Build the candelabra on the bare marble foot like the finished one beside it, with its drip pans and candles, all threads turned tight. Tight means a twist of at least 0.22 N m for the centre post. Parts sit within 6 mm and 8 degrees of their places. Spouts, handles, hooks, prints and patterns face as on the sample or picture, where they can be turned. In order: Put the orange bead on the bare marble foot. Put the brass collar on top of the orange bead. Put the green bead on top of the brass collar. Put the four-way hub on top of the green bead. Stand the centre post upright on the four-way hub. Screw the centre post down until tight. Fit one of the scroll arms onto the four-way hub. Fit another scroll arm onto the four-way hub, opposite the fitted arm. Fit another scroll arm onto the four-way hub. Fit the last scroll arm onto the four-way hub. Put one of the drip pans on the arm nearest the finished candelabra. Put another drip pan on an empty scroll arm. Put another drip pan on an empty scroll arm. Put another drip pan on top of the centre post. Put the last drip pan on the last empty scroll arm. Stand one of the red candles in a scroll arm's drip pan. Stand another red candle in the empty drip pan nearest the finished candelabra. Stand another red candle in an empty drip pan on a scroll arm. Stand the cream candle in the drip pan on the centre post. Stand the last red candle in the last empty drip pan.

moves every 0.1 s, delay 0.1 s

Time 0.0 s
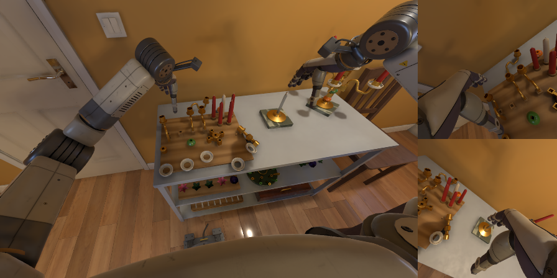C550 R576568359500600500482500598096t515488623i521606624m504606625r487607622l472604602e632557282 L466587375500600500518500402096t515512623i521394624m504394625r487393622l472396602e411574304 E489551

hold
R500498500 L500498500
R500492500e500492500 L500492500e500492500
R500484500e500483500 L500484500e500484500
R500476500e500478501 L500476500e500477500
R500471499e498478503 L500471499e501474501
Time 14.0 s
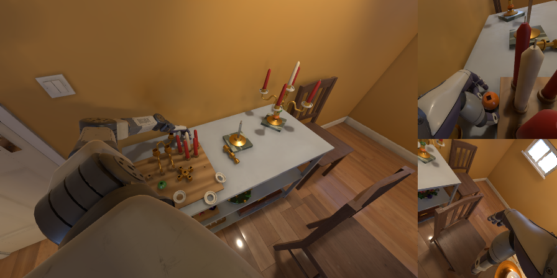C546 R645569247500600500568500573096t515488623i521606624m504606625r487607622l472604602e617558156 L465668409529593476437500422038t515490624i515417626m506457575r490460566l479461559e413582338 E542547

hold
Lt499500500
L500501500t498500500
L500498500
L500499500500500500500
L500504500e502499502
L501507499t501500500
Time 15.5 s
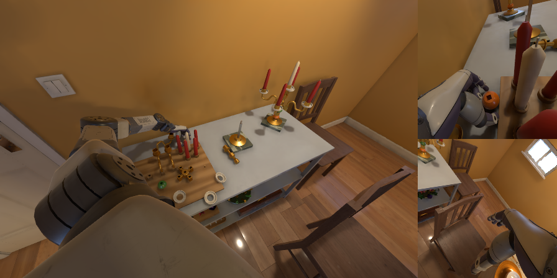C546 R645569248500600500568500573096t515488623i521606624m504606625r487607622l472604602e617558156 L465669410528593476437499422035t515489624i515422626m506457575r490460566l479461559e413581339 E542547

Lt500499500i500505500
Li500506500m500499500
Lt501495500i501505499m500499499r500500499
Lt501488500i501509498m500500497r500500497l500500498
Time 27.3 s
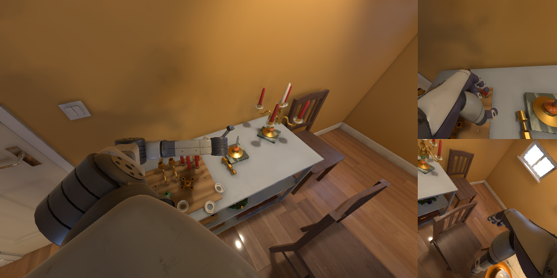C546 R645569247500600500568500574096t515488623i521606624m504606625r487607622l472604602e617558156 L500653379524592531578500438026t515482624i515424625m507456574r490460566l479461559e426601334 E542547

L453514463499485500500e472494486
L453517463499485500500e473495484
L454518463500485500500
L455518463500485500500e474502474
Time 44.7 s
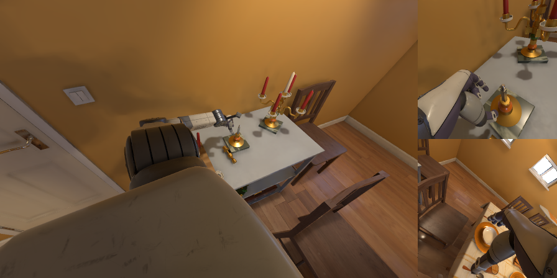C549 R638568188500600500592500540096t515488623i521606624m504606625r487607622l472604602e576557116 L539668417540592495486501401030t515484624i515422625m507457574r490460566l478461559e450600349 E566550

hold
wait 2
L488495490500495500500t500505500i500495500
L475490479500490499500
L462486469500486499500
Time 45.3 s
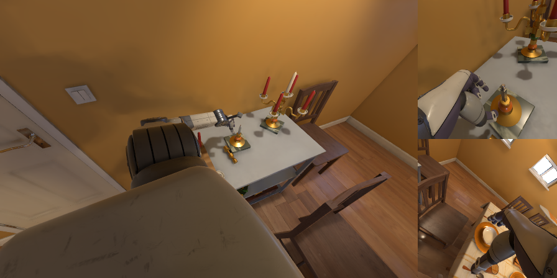C549 R638568187500600500592500539096t515488623i521606624m504606625r487607622l472604602e575557115 L536667414540592496489500401033t515487624i515420625m507457574r490460566l478461559e445601346 E566550

L457483466501484499500
L455483464501483499500
L456483464500482499500e465507454
L456483464500482499500e468504453
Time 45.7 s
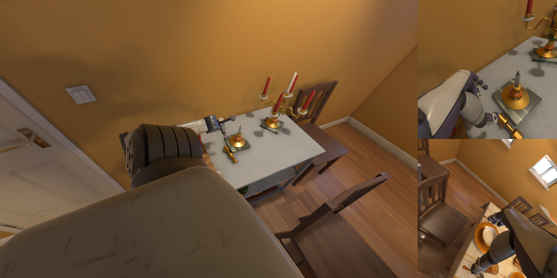C549 R638568187500600500592500539096t515488623i521606624m504606625r487607622l472604602e576557115 L520661402541591506511501401037t515489624i515417625m507457574r490460566l478461559e431604329 E566550

L456483464500482499500e471502452
L454485463500483499500
L455488463500483499500
L454494462500482499500e482501442
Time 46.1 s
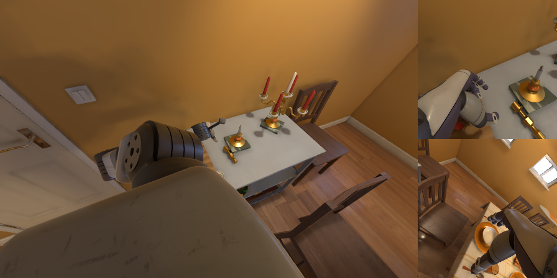C549 R638568187500600500592500539096t515488623i521606624m504606625r487607622l472604602e576557115 L502654388540590516534501406037t515489624i515417625m507457574r490460566l478461559e420605309 E566550

L455501462500482499500e486499441
L455509463500482499500e491498440
L456516464500482499500e496498439
L458522465500483499500e502498441
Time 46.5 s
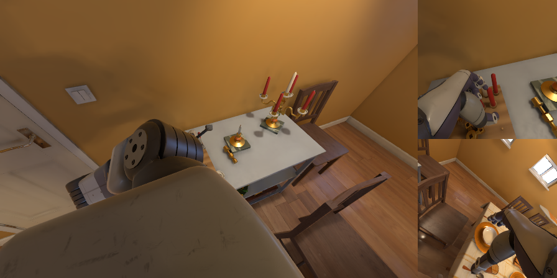C549 R638568187500600500592500539096t515488623i521606624m504606625r487607622l472604602e576557115 L484655374536590526556501417037t515489624i515417625m507457574r490460566l478461559e415604286 E566550

L460526466500484499500e506497443
L460529467500484500500e509496447
L460529467500484500500e510494453
L460529467500484500500e502488466
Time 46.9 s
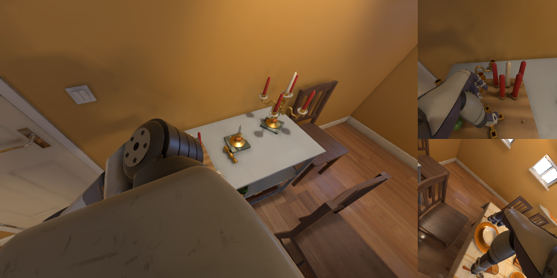C549 R638568188500600500592500539096t515488623i521606624m504606625r487607622l472604602e576557115 L467665361531589533573501432037t515489624i515417625m507457574r490460566l478461559e418602265 E566550

L461529467501484499500e493482481
L460529468501484499500e486479494
L461528468500485499500e487480498
L465524472500487499500e491486499
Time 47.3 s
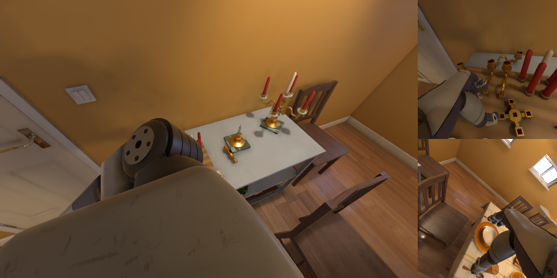C549 R638568188500600500592500539096t515488623i521606624m504606625r487607622l472604602e576557115 L452676349524588540586500449037t515489624i515417625m507457574r490460566l478461559e415595260 E566550

L473519478500489500500e496492496
L485511487500493500500
L494504495
hold
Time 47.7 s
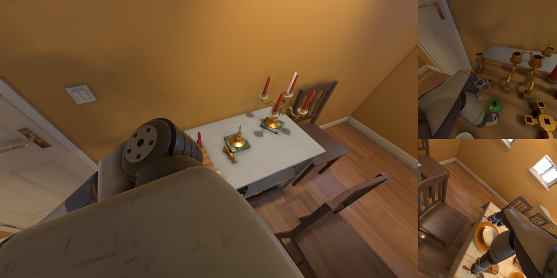C549 R638568188500600500592500539096t515488623i521606624m504606625r487607622l472604602e576557115 L442682341519588543592500460037t515489624i515417625m507457574r490460566l478461559e414593258 E566550

hold
hold
hold
L502510503
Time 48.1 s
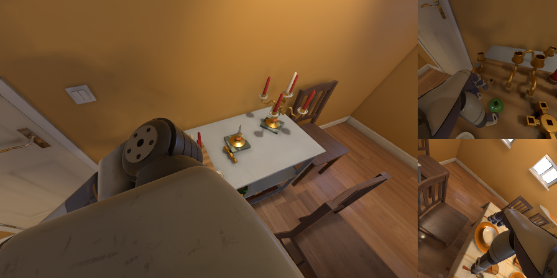C549 R638568187500600500592500539096t515488623i521606624m504606625r487607622l472604602e576557115 L442682341519588543592500460037t515489624i515417625m507457574r490460566l478461559e414593258 E566550

L503520506499500499500
L503526507
L502524507e507515511
L502520505e506513510
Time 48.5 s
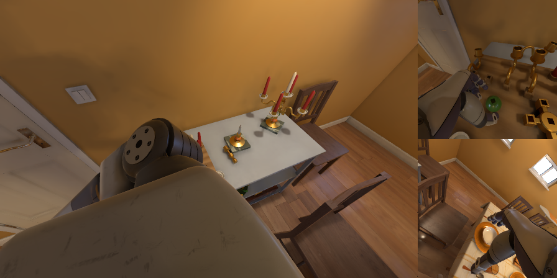C549 R638568187500600500592500539096t515488623i521606624m504606625r487607622l472604602e576557115 L443690343520588542592499460037t515489624i515417625m507457574r490460566l478461559e417599261 E566550

L502515504
L501509501
hold
hold
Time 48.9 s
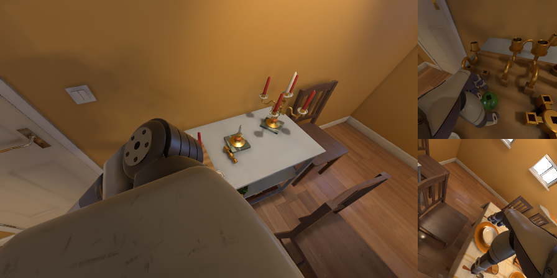C549 R638568187500600500592500539096t515488623i521606624m504606625r487607622l472604602e576557115 L444695344520588542592499460037t515489624i515417625m507457574r490460566l478461559e418602263 E566550

L500500500
hold
Lt500494500i500505500
hold
Lt500494500i500505500
Lt500496500i500505500
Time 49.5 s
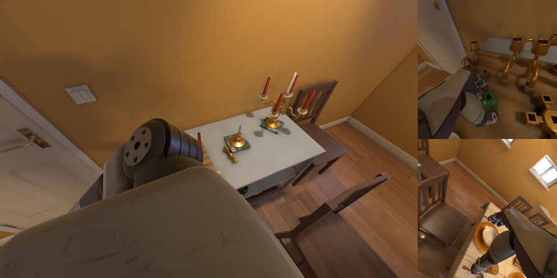C549 R638568187500600500592500539096t515488623i521606624m504606625r487607622l472604602e576557115 L444695344520588542592499460030t515484624i515422625m507457574r490460566l478461559e418602263 E566550

Lt500497500i500505500
Lt500497500i500504500
Lt500501500i500499500
Lt501494499i501505499
Lt501488498i501512498m500500497r500500497l501500498
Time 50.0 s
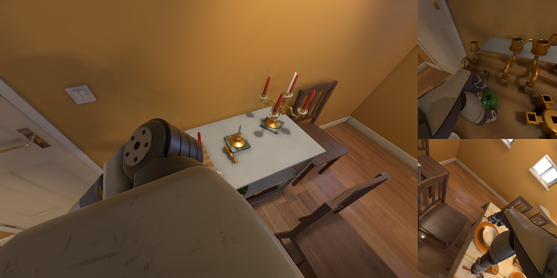C549 R638568188500600500592500539096t515488623i521606624m504606625r487607622l472604602e576557115 L444695344520588542592499460026t515482624i515425625m507457574r490460566l478461559e418602263 E566550

Lt501483497i502517497
L501492501500501500500m500500497r500500497l501499497
L502477502t501483497i502516497m500500497r500500497
L511467508500503500500m500500497l500500498e489487503
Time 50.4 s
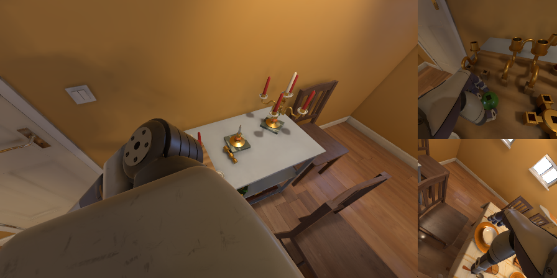C549 R638568187500600500592500539096t515488623i521606624m504606625r487607622l472604602e576557115 L444693345520589542591499459023t515480624i515428625m507457571r490460563l479460557e417600262 E566550

L526467518500506500500t502482497m500500497r500500497l500500498e491495514
L539471527500509500500m500500497r500500497l500500498e495504525
L544472531500510500500e498509531
L545473531500510500500t502483496i502517496m500500497r500499497l500499498e500510534
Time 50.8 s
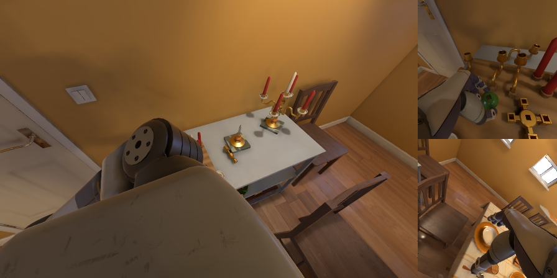C549 R638568188500600500592500539096t515488623i521606624m504606625r487607622l472604602e576557116 L455681352523589540588499452023t515480624i515427625m507457567r490460559l479460554e415600271 E566550

L544473531501510500500e502511535
L544472531501511500500e504512538
L544472531500511500500m500499498r499499499l500499498e506512540
L544473531500510500500e508512542
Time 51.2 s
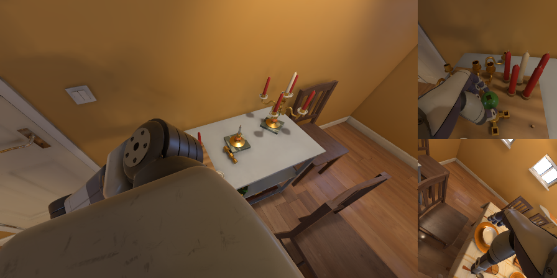C549 R638568187500600500592500539096t515488623i521606624m504606625r487607622l472604602e576557115 L472670364529588537580499440023t515480624i515427625m507457564r490459557l478459552e416604285 E566550

L545473531500510500500e512511544
L545475532500510500500m500499500r500498499e515511545
L545477532500511500500e518510546
L546479533501511500500e521509547
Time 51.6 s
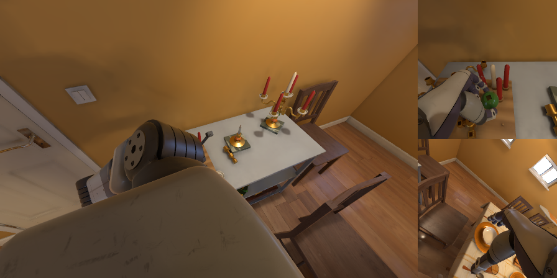C549 R638568187500600500592500540096t515488623i521606624m504606625r487607622l472604602e576557115 L490660376533589533571499430024t515480624i515427625m507455563r490457556l478458551e422609302 E566550

L547482533501511500500e524507547
L547485533500511499500e527505545
L548487534500511499500e529503544
L548489533500511500500e531501542
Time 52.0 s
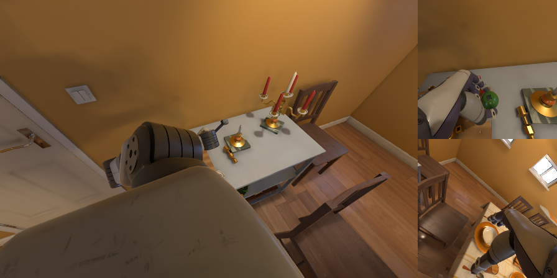C549 R638568187500600500592500539096t515488623i521606624m504606625r487607622l472604602e576557115 L511653390539588527558499419024t515480624i515427625m507455563r490457556l478458551e432611320 E566550

L549489534501511500500e533500541
L548490533500511500500e534498538
L548490534500512500500e535496536
L548490533500511500500e536494533
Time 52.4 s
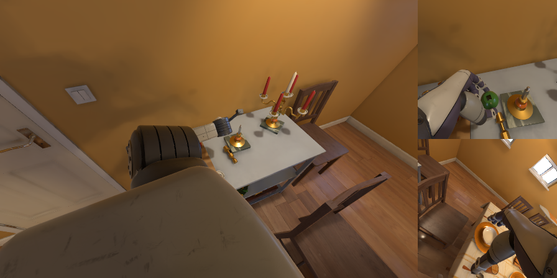C549 R638568187500600500592500539096t515488623i521606624m504606625r487607622l472604602e576557115 L528649401541588522547499412024t515480624i515427625m507455563r490457556l478458551e446610336 E566550

L548491533500511499500e538494530
L541497528500509499500e534496522
L528509519501507500500
L515514510501504500500
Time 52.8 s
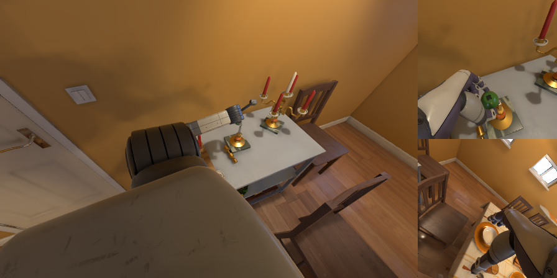C549 R638568187500600500592500539096t515488623i521606624m504606625r487607622l472604602e575557115 L545647413544588516535499406024t515480624i515427625m507455563r490457556l478458551e459609345 E566550

hold
hold
L499500499
hold
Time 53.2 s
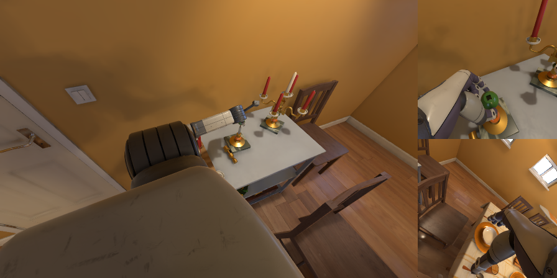C549 R638568188500600500592500540096t515488623i521606624m504606625r487607622l472604602e576557115 L548650415545588515532500405024t515480624i515427625m507455563r490457556l478458551e460609345 E566550

L501501500499500500500
L501507500497500499500
L501512501495500499500
L500516500496500499500
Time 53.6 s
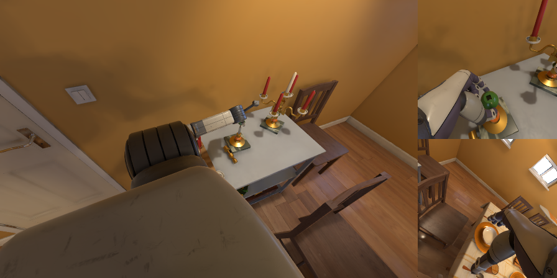C549 R638568187500600500592500539096t515488623i521606624m504606625r487607622l472604602e576557115 L548652415545588513532497405024t515480624i515427625m507455563r490457556l478458551e461610344 E566550

L500515500
L500515499
L500513500
L500508500
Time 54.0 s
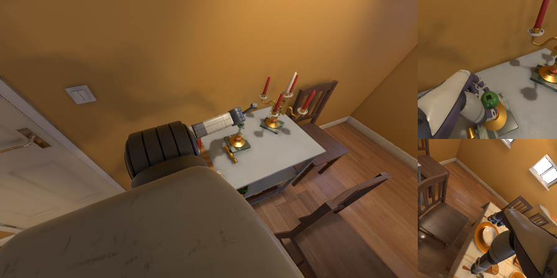C549 R638568187500600500592500539096t515488623i521606624m504606625r487607622l472604602e576557115 L548659415546588511532495405024t515480624i515427625m507455563r490457556l478458551e462612343 E566550

hold
hold
hold
L500511500
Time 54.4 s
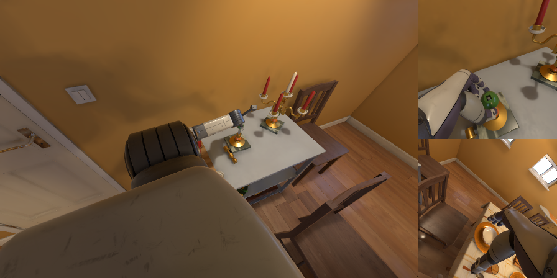C549 R638568187500600500592500539096t515488623i521606624m504606625r487607622l472604602e576557115 L548660415546588511532495405024t515480624i515427625m507455563r490457556l478458551e462612343 E566550

L500522500
L500530499e506506495
L500526500
L500522500t503483496i501516496
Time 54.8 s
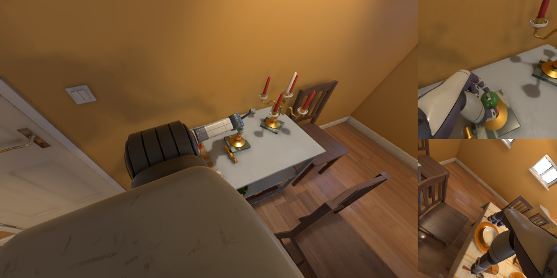C549 R638568188500600500592500539096t515488623i521606624m504606625r487607622l472604602e576557115 L548668415546588511532495405024t515480624i515427625m507455563r490457556l478458551e465614341 E566550

L500514500
L500507500
hold
hold
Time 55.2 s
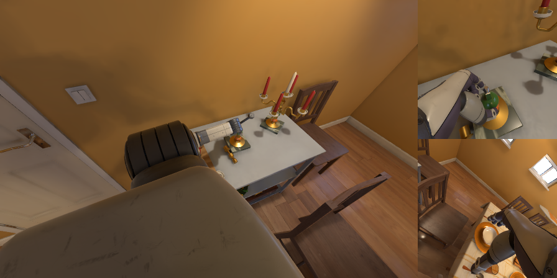C549 R638568188500600500592500539096t515488623i521606624m504606625r487607622l472604602e576557115 L548673415546588511532495405024t516480624i514428625m507455563r490457556l478458551e466615340 E566550

hold
L500500500t501487498i502512498
Lt500496500i501504500
Lt500501500i500499500
Lt500503500i499497500
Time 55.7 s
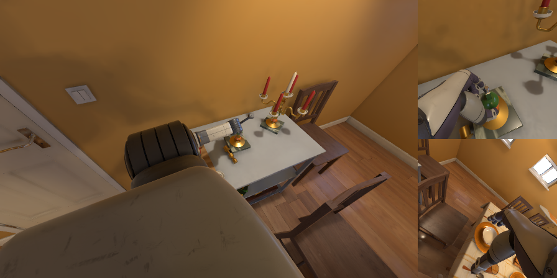C549 R638568187500600500592500539096t515488623i521606624m504606625r487607622l472604602e576557115 L548673415546588511532495405026t516481625i515427625m507455563r490457556l478458551e466615340 E566550

Lt500505500i499495500
Lt499509500i500490500m500501505r500502504l500502504
Lt499507500i501492500m500500506l500501503
Lm500500506r500502507l501502506
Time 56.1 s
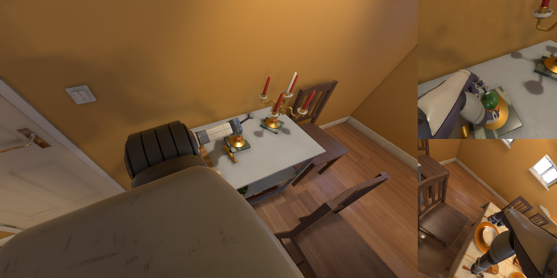C549 R638568187500600500592500539096t515488623i521606624m504606625r487607622l472604602e576557115 L548673415546588511532495405038t515489625i514417625m507456567r490458559l478459553e466615340 E566550

Lt500501500m500500506r500500504l500500503
L498495500t500501500m500501505r500500504l500500503
L492482498r500500502l500500502
L483470495r500500502
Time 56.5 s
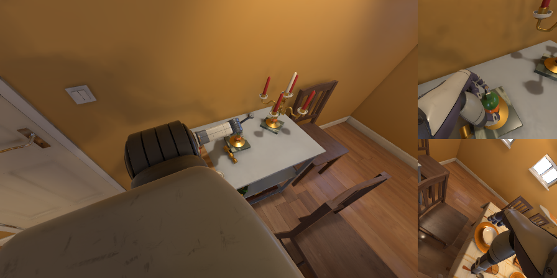C549 R638568187500600500592500539096t515488623i521606624m504606625r487607622l472604602e575557115 L547670415546588511532495405040t515491624i515416625m507456573r490459564l478460557e464614340 E566550

L468469487500502502500r500500502
L457475478499504505500l501500501e448478499
L452480470499506507500r500501501e444473496
L454483466499507509500e448472493
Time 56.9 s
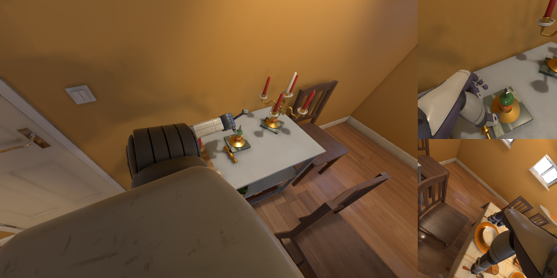C549 R638568187500600500592500539096t515488623i521606624m504606625r487607622l472604602e576557115 L533660407542591509528496404040t515491624i515416625m507456574r490459566l479460559e446607340 E566550

L454488463500508510500m500500501l500501501e451473488
L454493462500508510500e455474484
L454497462499508510500e458475480
L453499462499508510500e460475477
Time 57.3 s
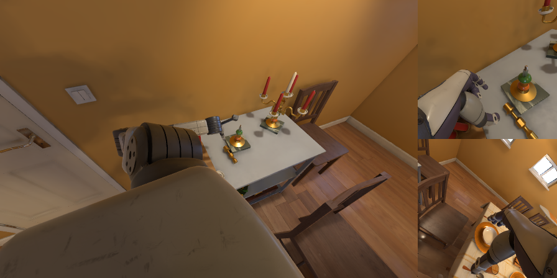C549 R638568188500600500592500539096t515488623i521606624m504606625r487607622l472604602e575557115 L514656392530595505518499402040t515491624i515416625m507456574r490460566l478461560e427597334 E566550

L454501462499508510500e463476474
L454503462500507510500e467486462
L455508463500507510500e472499447
L456515464500507510500e478510435
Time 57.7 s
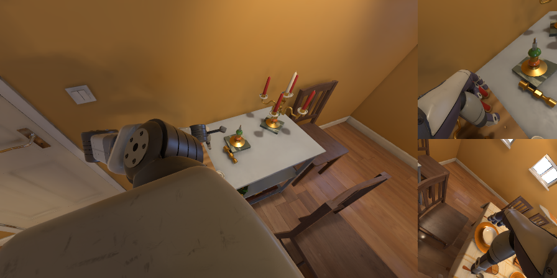C549 R638568187500600500592500539096t515488623i521606624m504606625r487607622l472604602e576557115 L493659376515599502507501400040t515491624i515416625m507456574r490460566l478461560e414591319 E566550

L458523466500507509500e486515431
L460530467499507509500e494517430
L465538471499506508500e499513442
L470540475500505507500
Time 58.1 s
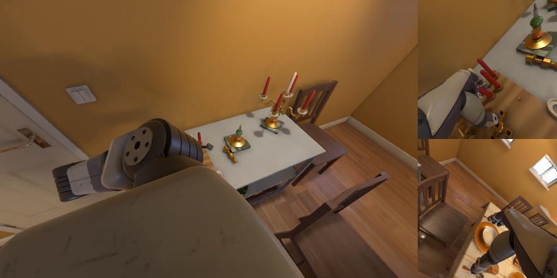C549 R638568188500600500592500539096t515488623i521606624m504606625r487607622l472604602e576557116 L479668365505600501499501400040t515491624i515416625m507456574r490460566l478461560e411597294 E566550

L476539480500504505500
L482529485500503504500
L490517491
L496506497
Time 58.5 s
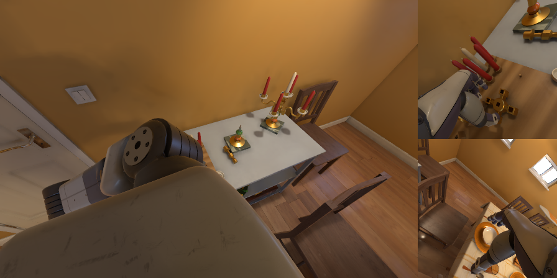C549 R638568187500600500592500539096t515488623i521606624m504606625r487607622l472604602e576557115 L471681358499600501494501400040t515491624i515416625m507456574r490460566l478461560e411598285 E566550

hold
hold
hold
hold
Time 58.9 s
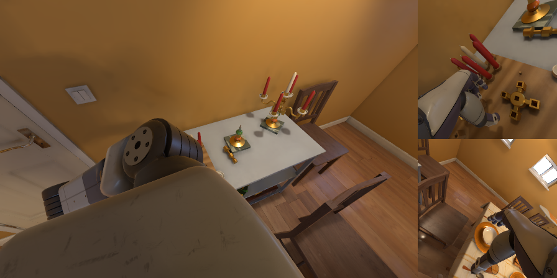C549 R638568187500600500592500539096t515488623i521606624m504606625r487607622l472604602e575557115 L471681358499600501494501400040t515491624i515416625m507456574r490460566l478461560e411598285 E566550

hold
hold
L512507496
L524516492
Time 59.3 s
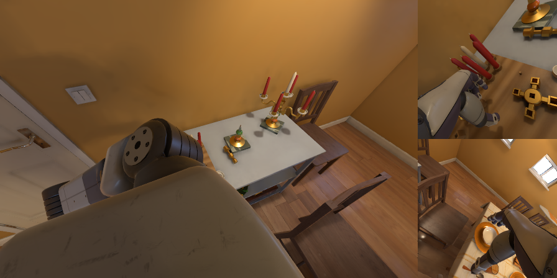C549 R638568188500600500592500539096t515488623i521606624m504606625r487607622l472604602e576557115 L472681358499600501495501400040t515491624i515416625m507456574r490460566l478461560e412599285 E566550

L530522489500501499500
L528523491e520524497
L517522494e515517499
L508520498
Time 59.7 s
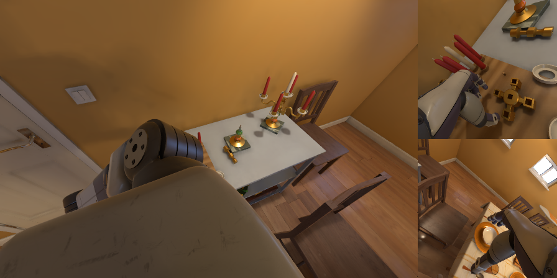C549 R638568188500600500592500540096t515488623i521606624m504606625r487607622l472604602e575557116 L482689355500600501494501400041t513492624i515416625m507456575r490460566l478461560e419608284 E566550

L500515498
Lt505499501
L498514500t507500501
L498514500
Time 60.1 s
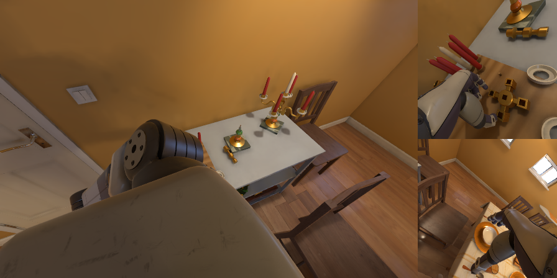C549 R638568188500600500592500539096t515488623i521606624m504606625r487607622l472604602e576557116 L483690356500600499493499400039t510491623i515416625m507456575r490460566l478461560e420608287 E566550

Lt509500502
L497506499t510499502
L497494499t511499502
L498482500t511501502
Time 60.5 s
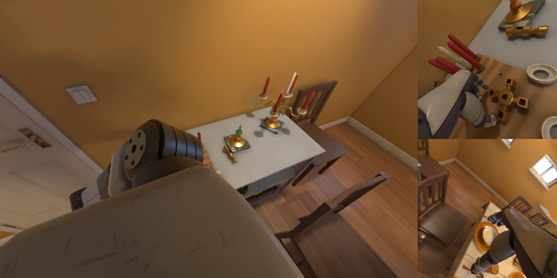C549 R638568188500600500592500539096t515488623i521606624m504606625r487607622l472604602e576557116 L483689354500600498493498400039t515490624i515416625m507456575r490460566l478461560e419608286 E566550

L500472500
L500474499t498500500
Lt494500499
L500496500
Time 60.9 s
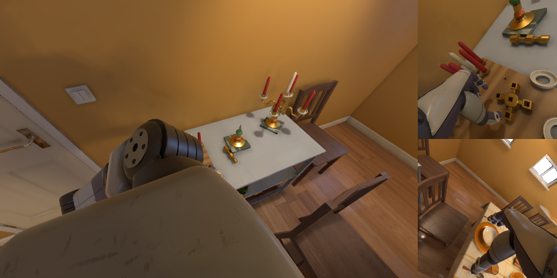C549 R638568188500600500592500540096t515488623i521606624m504606625r487607622l472604602e576557116 L483681354500600501494501400039t518490625i515416625m507456575r490460566l478461560e416605284 E566550

hold
hold
hold
hold
